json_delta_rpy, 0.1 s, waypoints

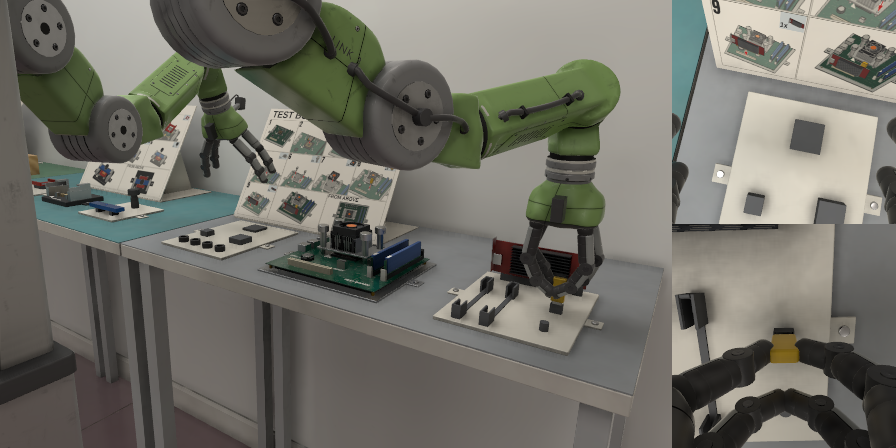R 496 -355 935, 5 0 -100, 1 -100 0, 11, tips 18 -13 145, 18 14 146, -18 4 145, -18 -4 144. L 565 334 1020, 42 8 -90, 18 -98 0, 126, tips 19 74 146, 18 -74 146, -18 -74 146, -18 74 146. Base. Camera -232 -488 1192, 79 56 -25, 58 -82 1

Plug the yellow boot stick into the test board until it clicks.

{"right": {"position": {"x": -0.3, "y": -0.1, "z": 1.1}, "grip": 0.00, "thumb": {"thumb_x": 0.0, "thumb_y": 39.3, "thumb_z": -30.0}, "index": {"index_x": 0.0, "index_y": -52.9, "index_z": -47.5}, "middle": {"middle_x": 0.0, "middle_y": -47.1, "middle_z": -48.1}, "ring": {"ring_x": 0.0, "ring_y": 47.0, "ring_z": -48.1}}, "left": {"position": {"x": 0.0, "y": 0.1, "z": 0.0}, "rotation": {"roll": -0.1, "pitch": 0.2, "yaw": 0.1}, "thumb": {"thumb_x": 0.0, "thumb_y": 0.2, "thumb_z": 0.3}, "index": {"index_x": 0.0, "index_y": 0.1, "index_z": -0.1}, "middle": {"middle_x": 0.0, "middle_y": 0.1, "middle_z": -0.1}, "ring": {"ring_x": 0.0, "ring_y": 0.2, "ring_z": -0.1}}, "base": {"forward": 0.0, "left": 0.1, "turn_left": 0.0}}
